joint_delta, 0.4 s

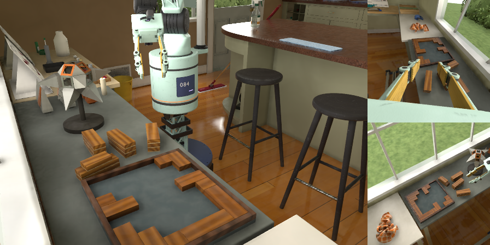R joints 46 24 143 151 41 8, 596 -427 272, 74 -31 -60, -38 -92 0, 64. Torso joints 118. Base. Camera 1561 -887 581, -77 47 -44, 53 85 -2

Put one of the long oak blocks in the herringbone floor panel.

R500496499497495504500 T462 B500500500
